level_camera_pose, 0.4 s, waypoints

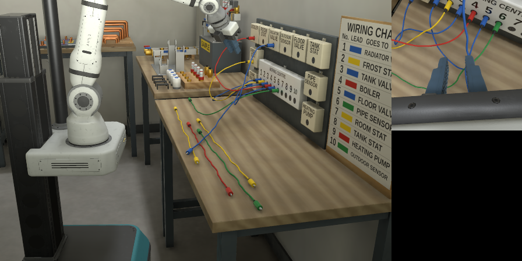R 146 245 1604, 44 79 42, 69 0 -72, 23. Base. Camera 526, 0 33 94, 100 0 0
R536561651544579542569500428023 B500500500

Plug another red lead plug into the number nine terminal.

R516585639520581556594500466022
